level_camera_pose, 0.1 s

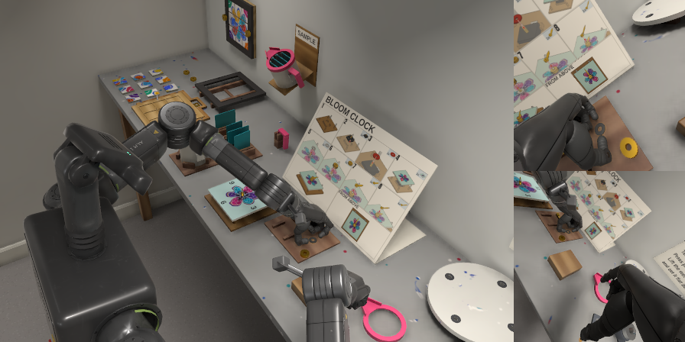R 160 846 598, 0 100 0, 56 0 83, 61, tips 15 -5 125, 15 99 125, 6 43 74, -10 41 65, -21 39 59. L 150 977 907, 6 99 -11, -90 1 -44, 18, tips 17 -24 106, 17 -70 108, 6 -43 74, -10 -40 66, -22 -39 60. Base. Camera 979, 0 63 78, 100 0 0
R540712399500600500556500583061t500500500i500500500m500500500r500500500l500500500 L538744477506599489410501456018t500500500i500500500m500500500r500500500l500500500 B500500500

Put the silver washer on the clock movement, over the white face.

Rt500499500i500500499r500500499 L538744477507599489410501456011t501495500i501505500l501500500
